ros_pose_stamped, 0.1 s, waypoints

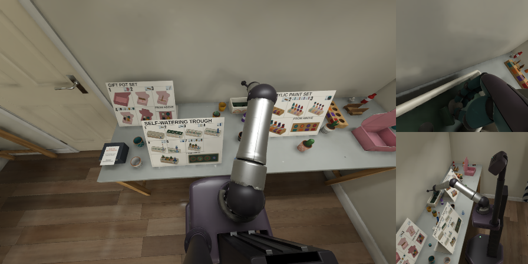R 720 -325 858, 1 -1 -100, 50 -87 2, 7, tips 15 34 124, 24 57 125, 6 56 125, -10 43 56, -22 42 51. Base. Camera 14 148 1588, 54 -4 -84, -6 -100 0
pose: {position: {x: 0.7202, y: -0.3251, z: 0.8578}, orientation: {x: 0.966, y: 0.259, z: 0.003, w: 0.008}}
gripper: {position: 0.0074}
thumb: {thumb_x: 0.0153, thumb_y: 0.0341, thumb_z: 0.1237}
index: {index_x: 0.0239, index_y: 0.0572, index_z: 0.1254}
middle: {middle_x: 0.0061, middle_y: 0.0559, middle_z: 0.1251}
ring: {ring_x: -0.0100, ring_y: 0.0430, ring_z: 0.0556}
little: {little_x: -0.0217, little_y: 0.0415, little_z: 0.0509}
base: {forward: 0.0000, left: 0.0000, turn_left: 0.000}

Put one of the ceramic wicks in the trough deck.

pose: {position: {x: 0.7202, y: -0.3250, z: 0.8573}, orientation: {x: 0.965, y: 0.261, z: -0.004, w: 0.007}}
gripper: {position: 0.0094}
thumb: {thumb_x: 0.0153, thumb_y: 0.0325, thumb_z: 0.1238}
index: {index_x: 0.0239, index_y: 0.0588, index_z: 0.1255}
middle: {middle_x: 0.0063, middle_y: 0.0575, middle_z: 0.1252}
ring: {ring_x: -0.0101, ring_y: 0.0429, ring_z: 0.0555}
little: {little_x: -0.0210, little_y: 0.0407, little_z: 0.0517}
base: {forward: 0.0000, left: 0.0005, turn_left: 0.000}
